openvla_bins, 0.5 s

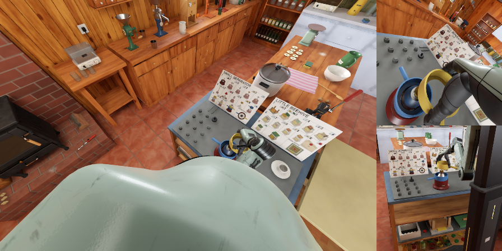R 316 108 777, 0 52 86, 22 -84 50, 115, tips 19 -15 146, 27 129 146, 5 127 150, -16 123 146. Base. Camera 941, 0 -52 -85

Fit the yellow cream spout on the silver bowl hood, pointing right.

106 132 125 127 90 64 245 129 127 128 128 129 128 128 128 128 128 128 128 128 128 128
